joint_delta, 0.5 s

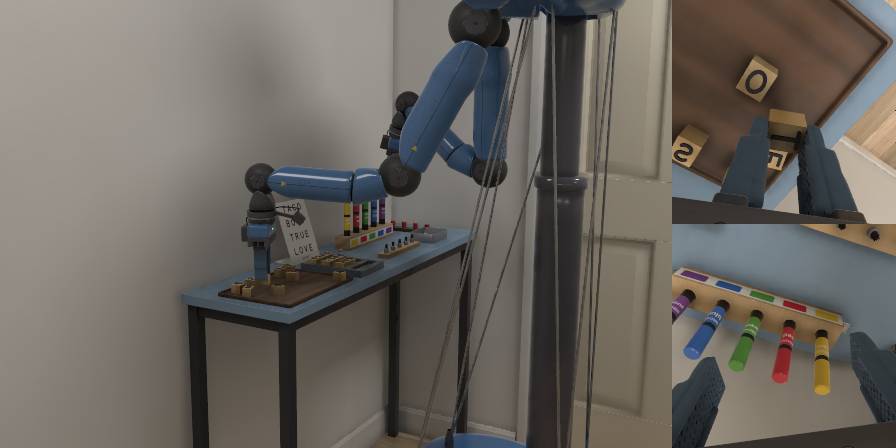R joints 26 -9 137 0 -110 -35, 372 -357 224, 29 -14 -95, -13 97 -19, 94. L joints 6 20 74 0 -94 1, 555 267 63, 0 0 -100, -13 99 0, 25. Torso joints 765. Base. Camera -67 2035 531, 24 -95 -18, -97 -24 0

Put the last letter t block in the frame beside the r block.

L383437626500437321475 B500500500
